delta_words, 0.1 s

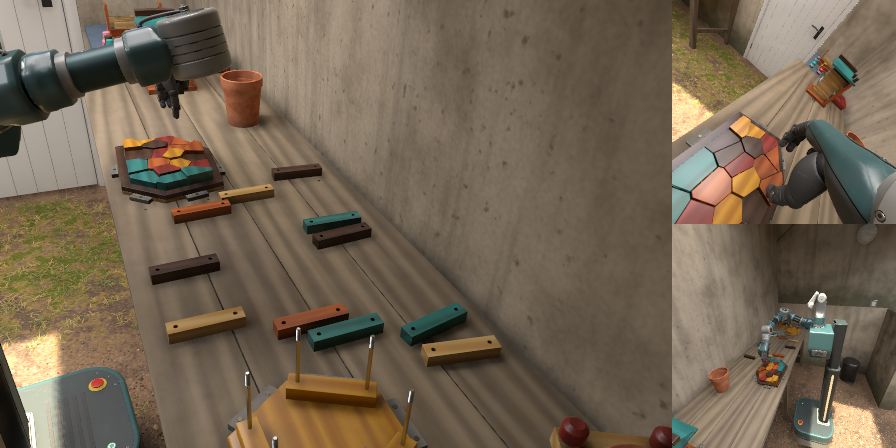R -369 472 1261, -1 100 1, -51 -1 86, 58, tips 15 10 124, 24 83 126, 7 83 126, -10 41 66, -21 39 59. Base. Camera 625, 3 52 85, 100 -5 0

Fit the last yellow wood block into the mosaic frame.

R right 34 up 1 near 8 tipright 1t500500500i500500500m500501500r500500500l500500500 B500500500
